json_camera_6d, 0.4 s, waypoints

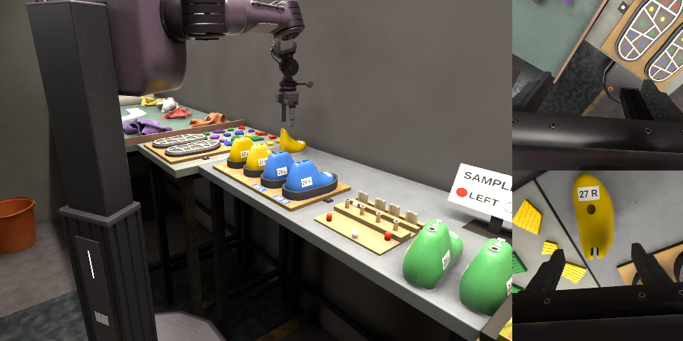R 125 -198 1389, 1 94 35, 28 34 -90, 81. L -485 -422 1418, 0 94 35, 92 14 -38, 110. Base. Camera 430, 0 -94 -35
{"right": {"position": [0.125, -0.198, 1.389], "rotation": [0.961, -0.102, 0.257, 0.276, 0.338, -0.900], "gripper": 0.081}, "left": {"position": [-0.485, -0.422, 1.418], "rotation": [0.402, -0.322, 0.857, 0.916, 0.138, -0.377], "gripper": 0.110}, "base": [0.000, 0.000, 0.000]}

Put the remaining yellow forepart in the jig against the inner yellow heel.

{"right": {"position": [0.123, -0.118, 1.424], "rotation": [0.966, -0.095, 0.241, 0.259, 0.337, -0.905], "gripper": 0.081}, "left": {"position": [-0.486, -0.422, 1.419], "rotation": [0.402, -0.322, 0.857, 0.916, 0.138, -0.377], "gripper": 0.110}, "base": [0.000, 0.000, 0.000]}
